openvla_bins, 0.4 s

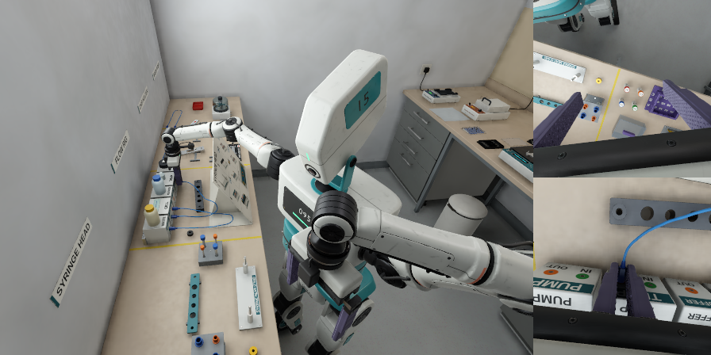R -432 19 1449, -2 78 62, 14 62 -77, 13. L 97 258 597, -2 78 63, 57 53 -63, 128. Base. Camera 985, 2 -77 -63

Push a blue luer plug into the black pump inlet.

128 128 128 129 128 128 52 128 128 128 128 128 128 255 128 128 128
